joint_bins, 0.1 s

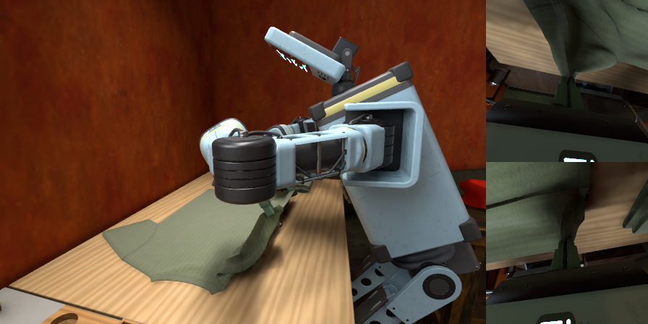R joints 107 54 -96 125 107 -92 71, 290 -223 68, -52 0 -85, 0 -100 0, 4. L joints 114 58 -90 129 119 -100 73, 282 238 145, -54 1 -84, -1 -100 0, 4. Torso joints 404. Base. Camera 145 919 427, 29 -93 -21, -95 -30 1

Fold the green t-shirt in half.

126 128 127 130 127 129 129 7 124 130 126 132 126 131 129 6 128 128 128 128
